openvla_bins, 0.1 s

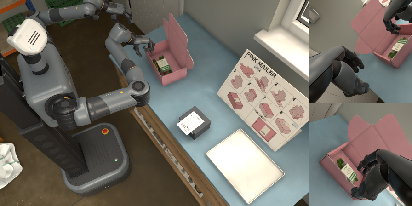R -51 -276 1463, 20 63 75, 84 -51 20, 45, tips 17 16 124, 26 77 125, 6 78 125, -13 40 67. L -172 -454 1518, 25 42 87, -96 22 17, 38, tips 17 -20 123, 26 -74 125, 6 -74 124, -13 -40 67. Base. Camera 1288, -7 -51 -86

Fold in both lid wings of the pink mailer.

142 132 116 134 128 128 101 128 128 128 128 128 128 128 128 128 128 128 128 144 130 125 125 123 124 101 128 128 128 128 128 128 128 128 128 128 128 128 128 128 128
